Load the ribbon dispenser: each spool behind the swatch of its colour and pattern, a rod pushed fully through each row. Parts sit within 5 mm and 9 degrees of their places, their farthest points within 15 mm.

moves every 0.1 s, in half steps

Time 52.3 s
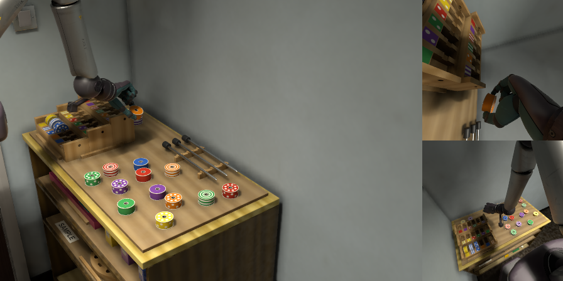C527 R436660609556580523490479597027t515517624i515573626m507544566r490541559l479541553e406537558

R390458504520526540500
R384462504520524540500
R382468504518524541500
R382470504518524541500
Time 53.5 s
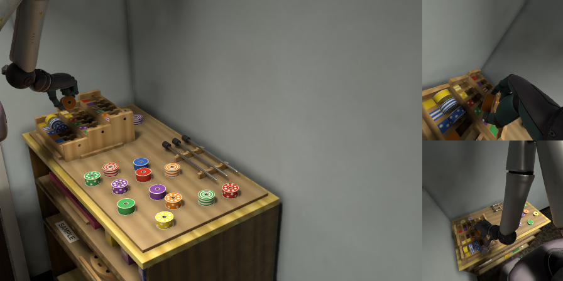C527 R385654612509592537549463579027t515517624i515573626m507544566r490541559l479541553e399533562

R470560497514520532500
R487572497513518530500
R497574497513516526500e565614521
R499570494512512522500
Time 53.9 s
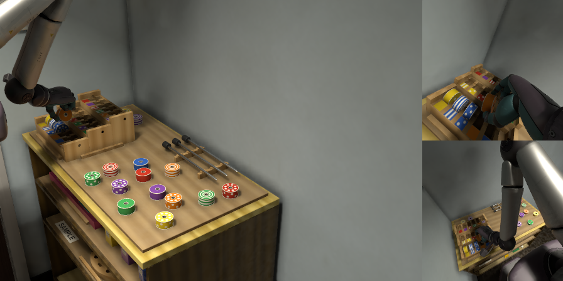C527 R382665612498590543562467571027t515517624i515573626m507544566r490541559l479541553e409549568

R499558494508508515500
R499544494504506509500
R499526496
R501512498
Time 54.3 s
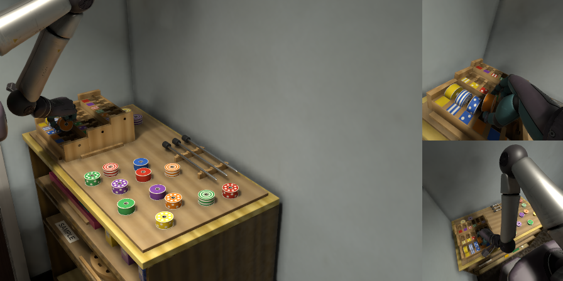C527 R382671612495589546566469568027t515517624i515573626m507544566r490541559l479541553e414561570

R502504500
hold
hold
hold
R500508498
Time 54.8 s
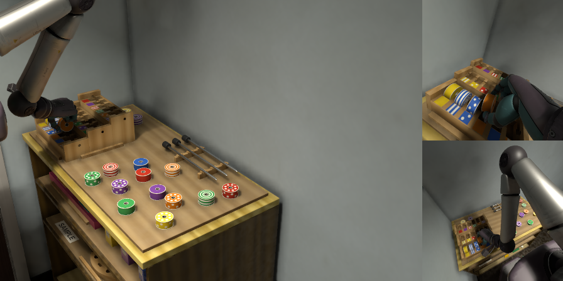C527 R382672612495589546567469568027t515517624i515573626m507544566r490541559l479541553e414562570

R500516498502500500500
R498518500
R497514503502500501500
R498510500507500504500
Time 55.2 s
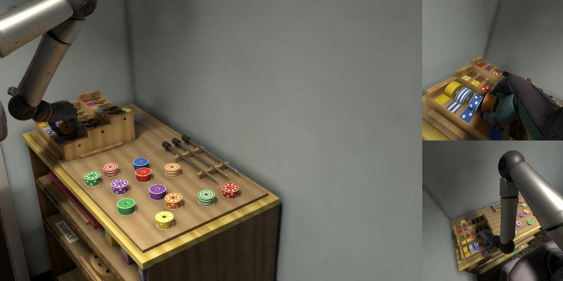C527 R382675612495588547567468567027t515517624i515573626m507544566r490541559l479541553e415565571

R503510495513500509500
R508510490523500517500
R509508485530500521500
R507506486525500519500
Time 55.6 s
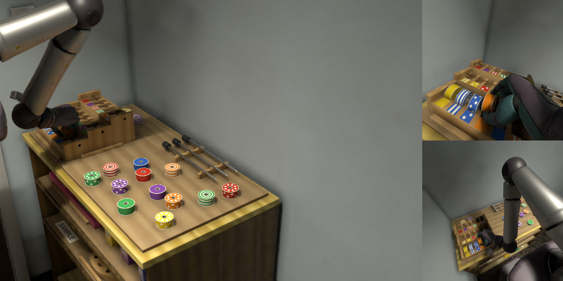C527 R382676612488581557569466563027t514517624i515574626m507544566r490541559l479541553e419571568

R503504489515500513500
hold
R501502496
hold
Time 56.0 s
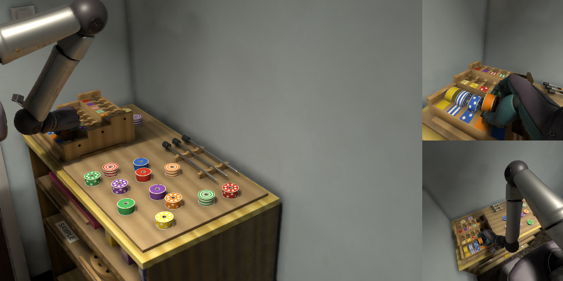C527 R383676611485578561571466562026t514517624i515574626m507544566r490541559l479541553e421575565

hold
R500500498t500505500i500494499r500501500
Rt500502500i500498500
R500498498t500499500i500501500r500499500
R500496498t500497500i500504500r500499500
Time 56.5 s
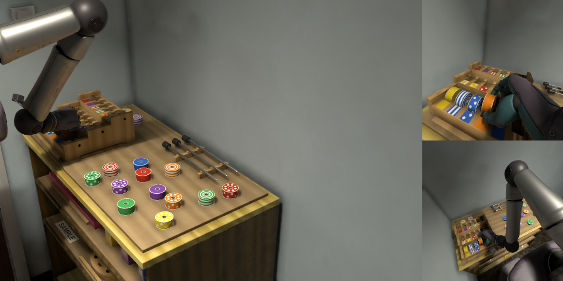C527 R383676611484578561571466562028t514516624i515575626m507544566r491541559l479541553e422574565

Rt500495500i500505500
R500492498t501489500i500512500m500500503r500500502l500499502
R500480498498500499500t501493500i500509500m500500505l500499504
R500468498495500495500m500500506
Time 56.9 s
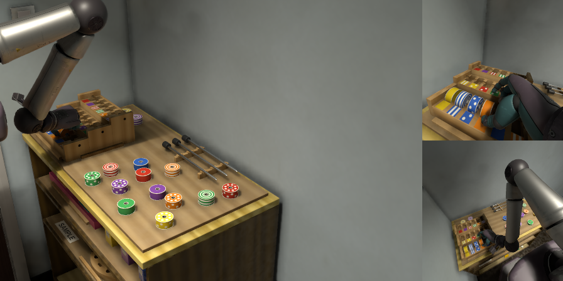C527 R383675611484578560571466562042t515507625i515585626m507543569r491541560l479540555e421573565

R498458500486498487500r499500502l500500503
R498454499478498479500m500500503
R505456495471496474500r500500502l500500502
R518462487466496469500r500500502
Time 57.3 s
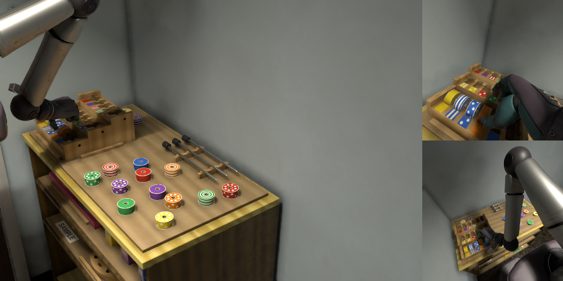C527 R383669611490584554568466565043t515507624i515586626m507543574r490541562l478540558e416561566

R539474476463496468500r500500502
R558482467463496466500r500500502l501500501
R578490456462496464500r500500502
R590494447460496464500
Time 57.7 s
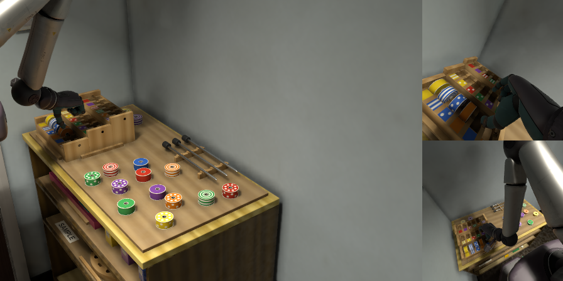C527 R391666606507594534559469574043t515507624i515587626m507543574r490540565l479539559e408546566

R599498443460496464500
R605500439460494464500
R608504436460494464500
R611506433460496464500
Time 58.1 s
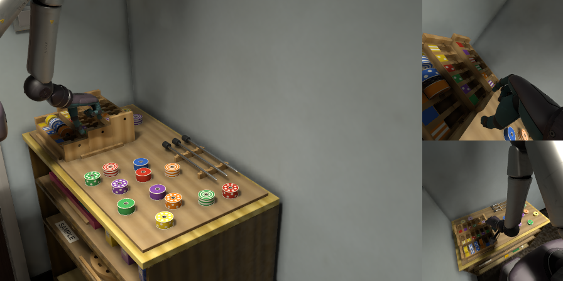C527 R408666596525596513551475582043t515507624i515587626m507543574r490540566l479539560e403537563

R614510435460496464500
R612512435460496464500
R606516437460496464500
R601520440462496464500e503528528
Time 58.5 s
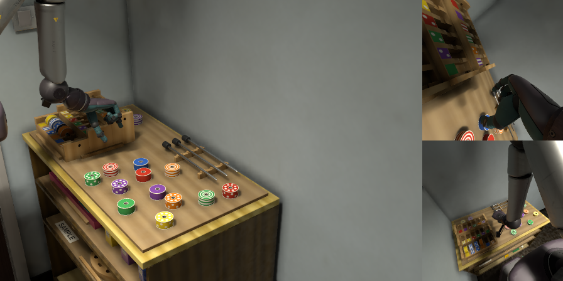C527 R427668585543590494545484588043t515507624i515587626m507543574r490540566l479539560e401537565

R592526446462496464500e503542538
R581532451460496464500e504556549
R563542462460496464500
R545548473462494464500
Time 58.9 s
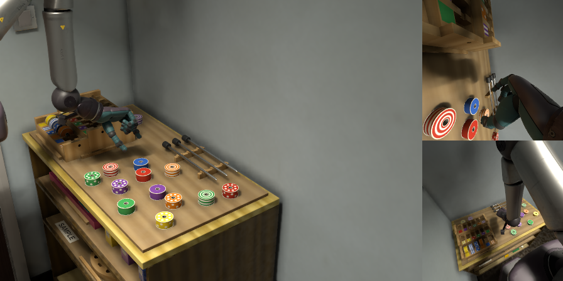C527 R441672577560577477541495591043t515507624i515587626m507543574r490540566l479539560e402545571

R525554486465496467500
R511552493471496472500
R501544496478498479500
R497532495484498485500
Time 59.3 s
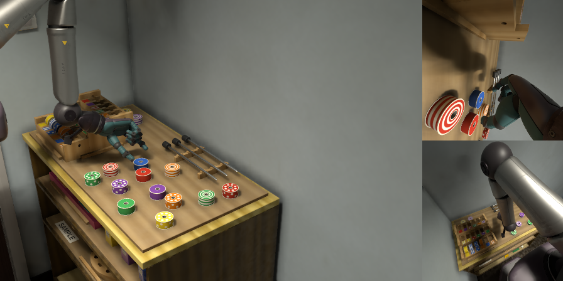C527 R445680575571562467539505592043t515507624i515587626m507543574r490540566l479539560e399558583

R497520497
R500510500
hold
hold
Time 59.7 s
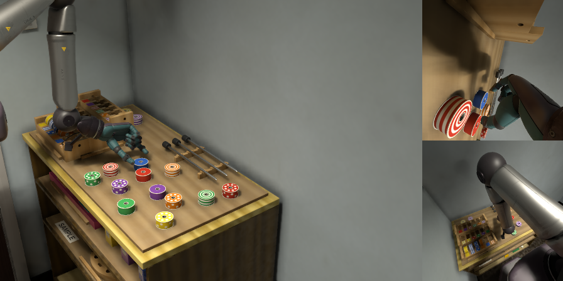C527 R445682575574558465539507592043t515507624i515587626m507543574r490540566l479539560e398562586

hold
hold
R500518498t500504500i500497500
R500534498
R500540498t500504500
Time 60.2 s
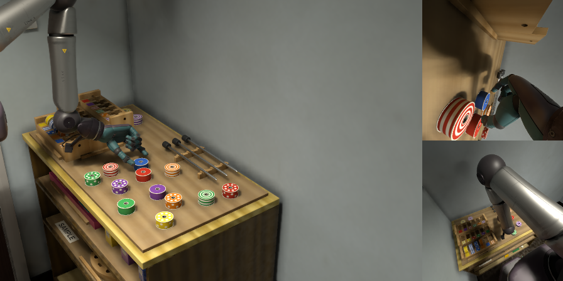C527 R445685575574558465539507592039t515509624i515584626m507543574r490540566l479539560e398565586

R500532498t500504500i500497500
R500520498i500497500
Rt500503500i500497500
R500502498t500503500i500496500
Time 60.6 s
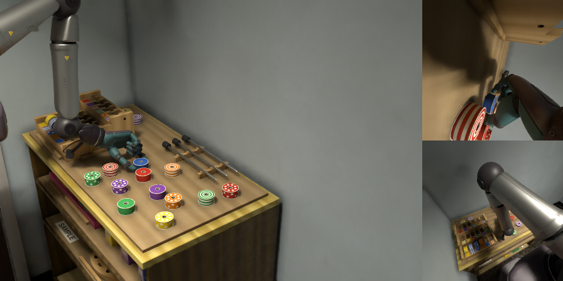C527 R445689575574558465539507592034t515513624i515581626m507543574r490540566l479539560e399569587

Rt500504500i500495500
Rt500504500i500495500
Rt500504500i500494500
R500498498500500498500t500504500i500493500
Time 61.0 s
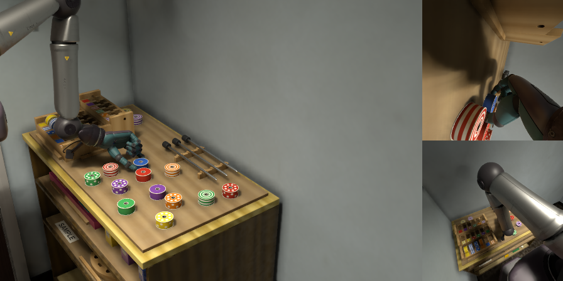C527 R445689575574558465539507592027t515517625i515575626m507543574r490540566l479539560e399569587

R500496498t500502500i500496499
R500486498t501506499i501494498m500500498r500500498l500500498
R500470498502500501500m500500497r500500497
R500448498508500506500t501508499i501493499m500500497l500500497
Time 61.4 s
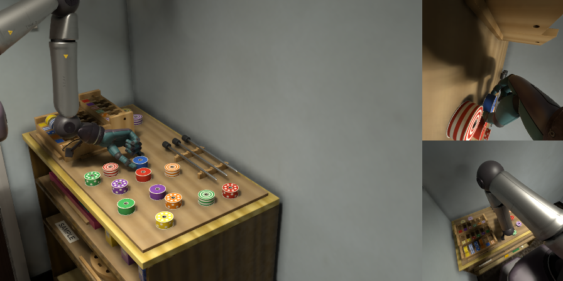C527 R445687575574558465539507592026t515517624i515574625m507543572r490540563l479540558e399568587

R496434499513502511500t500508499m500500497r500500497
R479432507518502516500m500500497r500500497l501500498
R457438519522504521500i500493499m500500497l501501498
R428440534527504526500
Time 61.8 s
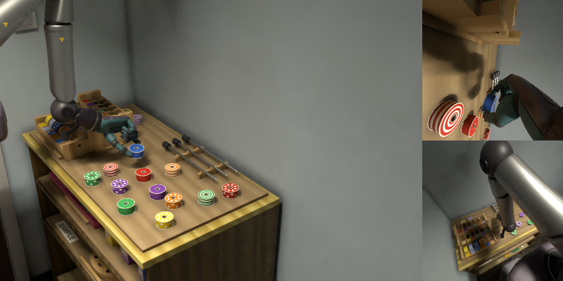C527 R441677577568567470540501592026t515518624i515574625m507543568r490540561l479540555e398555582

R406442544532506529500t500507499m500500497r500501498l500501498
R389442552537506532500e474414455
R380444556537506534500e473422455
R377446559537504534500
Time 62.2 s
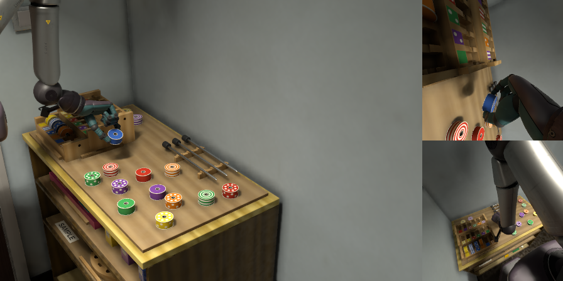C527 R423668586554583483543491590026t515518624i515574625m507543566r490541559l479541553e394541575

R377448559537504534500
R380452558540506536500
R386458555540506536500
R395466549540506536500
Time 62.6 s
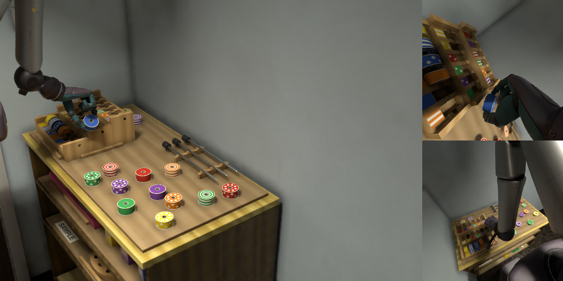C527 R406662595539592498548482586026t515518624i515574625m507543566r490541559l479541553e389532570

R405474542540506536500
R420486534540506536500
R435498528540504536500
R457516517540504536500
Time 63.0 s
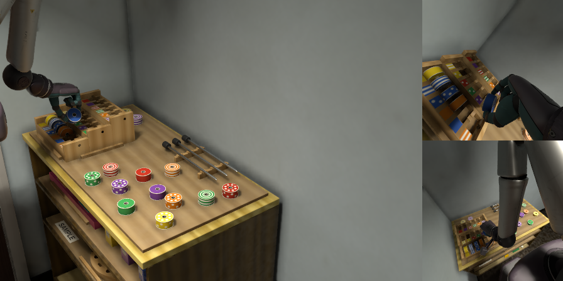C527 R390660603519596520556473579026t515518624i515574625m507543566r490541559l479541553e392533569

R475528508538504536500
R490538500535506533500
R497540497532504529500
R501538494529504524500
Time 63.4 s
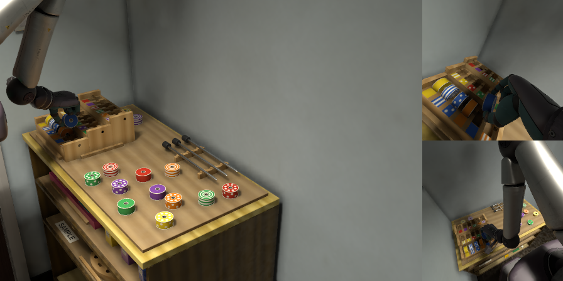C527 R388665604504593535562470572026t515518624i515574625m507543566r490541559l479541553e405545569

R501536494524504521500
R499534494516502515500e550570488
R499530494511502510500e535558493
R499522496
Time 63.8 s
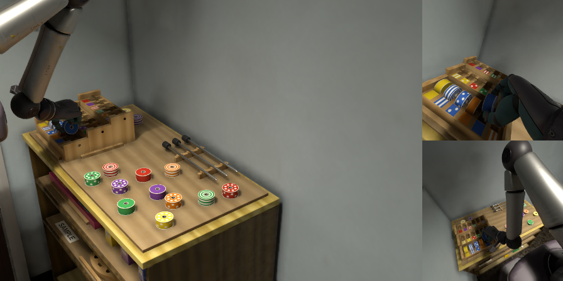C527 R387671604496589545566468568026t515518624i515574625m507543566r490541559l479541553e414557568

R501512498
hold
hold
hold
R500508498
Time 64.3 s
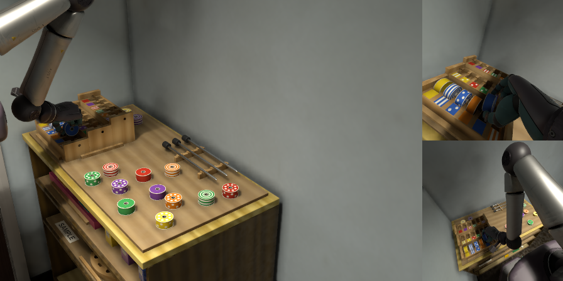C527 R388672604496589546567468567026t515518624i515574625m507543566r490541559l479541553e415560568

R498514499498498499500
R495516503
R495512505500498500500
R496510501507500504500
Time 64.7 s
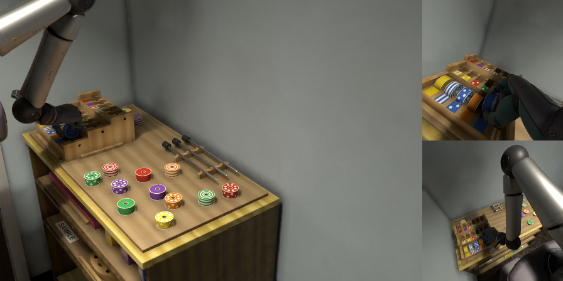C527 R387674605496589545566469568026t515518624i515574625m507543566r490541559l479541553e415562569

R501510496515500509500
R507510488523500517500
R511508485528500522500
R509504485525500519500
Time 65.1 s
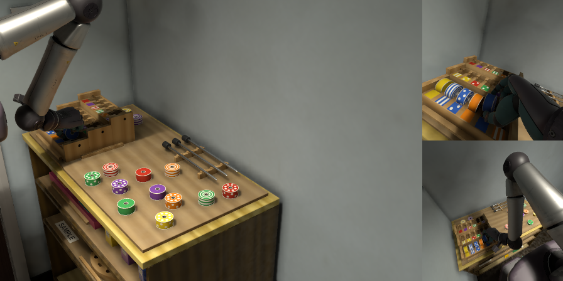C527 R387676605491585552568467566026t514518624i515574625m507543566r490541559l479541553e419568565

hold
hold
hold
hold
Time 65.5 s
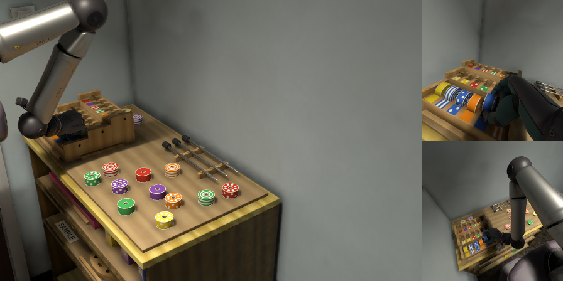C527 R388676604485579560570466563026t514518624i515574625m507543566r490541559l479541553e422571563

hold
Rt500504500i500496500
R500498498t500501500i499500500
R500496498t500498500i500502500
Rt500496500i500504500
